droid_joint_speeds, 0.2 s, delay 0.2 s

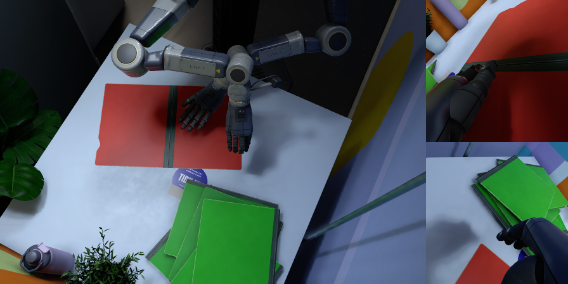R joints 53 74 -92 112 44 -85 74, 477 -200 878, -8 2 -100, 96 -26 -9, 96, tips 16 -10 124, 21 103 125, 4 106 125, -12 106 121, -29 105 102. L joints -18 48 -85 76 17 -46 45, 314 -279 746, 8 -16 -98, -44 88 -17, 30, tips 55 -104 74, 27 -144 97, 4 -153 102, -18 -145 97, -40 -123 85. Torso joints 529. Camera 889 -438 2089, -32 11 -94, 32 95 0

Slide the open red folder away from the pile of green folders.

[0.09, 0.00, -0.06, -0.01, -0.11, 0.11, -0.10, 0.26, 0.000, 0.000, 0.000, 0.000, -0.015, 0.000, -0.001, -0.041, -0.001, 0.000, -0.043, 0.001, 0.003, -0.023, 0.010, -0.15, -0.10, 0.03, -0.18, -0.12, -0.04, 0.11, 0.69, 0.000, 0.000, 0.000, 0.000, 0.000, 0.000, 0.000, 0.000, 0.000, 0.000, 0.000, 0.000, 0.000, 0.000, 0.000, 0.000]
